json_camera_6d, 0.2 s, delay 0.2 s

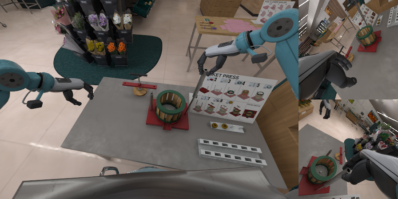R 238 -118 464, -3 59 81, -78 -52 35, 10, tips 15 33 124, 25 57 126, 6 59 125. L -286 0 482, 0 60 80, -67 59 -44, 34, tips 15 -22 124, 24 -72 125, 6 -72 125. Base. Head -3 53. Camera 696, 0 -60 -80
{"right": {"position": [0.238, -0.118, 0.464], "rotation": [-0.629, 0.619, -0.469, -0.777, -0.522, 0.353], "gripper": 0.010, "thumb": [0.015, 0.033, 0.124], "index": [0.025, 0.057, 0.126], "middle": [0.006, 0.059, 0.125]}, "left": {"position": [-0.286, 0.000, 0.482], "rotation": [0.740, 0.537, -0.405, -0.672, 0.592, -0.445], "gripper": 0.034, "thumb": [0.015, -0.022, 0.124], "index": [0.024, -0.072, 0.125], "middle": [0.006, -0.072, 0.125]}, "base": [0.000, 0.000, 0.000], "head": [-0.051, 0.923]}

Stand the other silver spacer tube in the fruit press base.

{"right": {"position": [0.237, -0.113, 0.469], "rotation": [-0.629, 0.619, -0.469, -0.777, -0.522, 0.352], "gripper": 0.000, "thumb": [0.017, 0.048, 0.119], "index": [0.022, 0.048, 0.123], "middle": [0.006, 0.052, 0.122]}, "left": {"position": [-0.286, 0.000, 0.482], "rotation": [0.740, 0.537, -0.405, -0.672, 0.592, -0.445], "gripper": 0.034, "thumb": [0.015, -0.022, 0.124], "index": [0.024, -0.072, 0.125], "middle": [0.006, -0.071, 0.125]}, "base": [0.000, 0.000, 0.000], "head": [-0.051, 0.923]}
